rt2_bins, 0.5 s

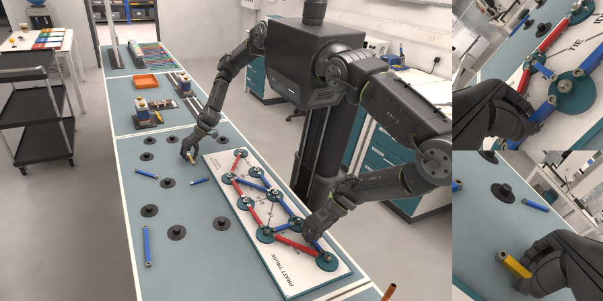R 380 -247 13, 0 0 -100, 100 2 0, 19, tips 13 24 105, 19 57 106, 3 54 106, -9 34 56, -18 33 50. L 152 316 31, 0 4 -100, -100 8 0, 6, tips 13 -31 105, 18 -51 106, 4 -50 106, -8 -34 56, -18 -33 50. Base. Camera 639 757 737, -33 -77 -55, -93 37 3

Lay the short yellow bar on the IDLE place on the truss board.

0 128 128 128 128 128 128 255 128 128 128 127 118 126 130 118 124 128 128 128 128 128 128 128 128 128 128 128 128 255 128 128 128 128 128 128 128 128 128 128 128 128 128 128 128 128 128 128
